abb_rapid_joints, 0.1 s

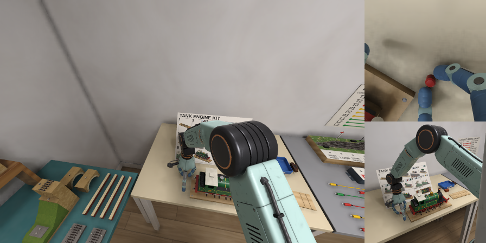R joints -27 44 86 0 50 27, 442 265 19, -17 0 -99, 99 1 -17, 65, tips 0 -80 146, 18 10 147, -18 10 146. Torso joints 256. Base. Camera 58 224 716, 77 12 -63, 16 -99 0
MoveAbsJ [-27.4,44.5,85.9,0.4,50.4,26.8], vmax, fine, tool0;
g_MoveTo 64.7;
Set_thumb [0.0,-80.0,146.2];
Set_index [18.0,10.1,146.8];
Set_middle [-17.7,10.0,146.3];
Set_torso [256.2];
Set_base [0.0,0.0,0.0];

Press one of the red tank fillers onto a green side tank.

g_MoveTo 59.5;
Set_thumb [0.0,-80.2,146.1];
Set_index [14.1,8.2,147.8];
Set_middle [-13.8,8.1,147.3];
